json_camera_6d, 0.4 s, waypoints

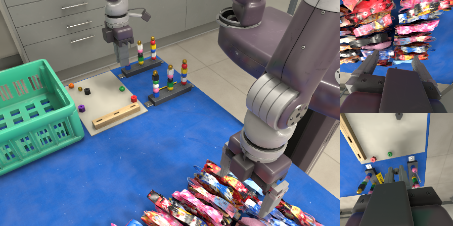R -152 -171 860, -1 74 67, -56 -56 61, 17. L 146 146 517, 0 73 68, -56 -57 61, 94. Base. Camera 566, 0 -73 -68
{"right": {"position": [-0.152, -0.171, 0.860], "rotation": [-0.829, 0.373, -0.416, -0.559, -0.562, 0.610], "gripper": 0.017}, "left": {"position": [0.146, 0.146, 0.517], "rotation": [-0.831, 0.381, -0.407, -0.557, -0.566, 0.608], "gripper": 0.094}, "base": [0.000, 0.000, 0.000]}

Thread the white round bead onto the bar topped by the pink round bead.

{"right": {"position": [-0.152, -0.242, 0.887], "rotation": [-0.830, 0.380, -0.409, -0.558, -0.562, 0.611], "gripper": 0.000}, "left": {"position": [0.146, 0.146, 0.517], "rotation": [-0.831, 0.380, -0.408, -0.557, -0.565, 0.608], "gripper": 0.094}, "base": [0.000, 0.000, 0.000]}
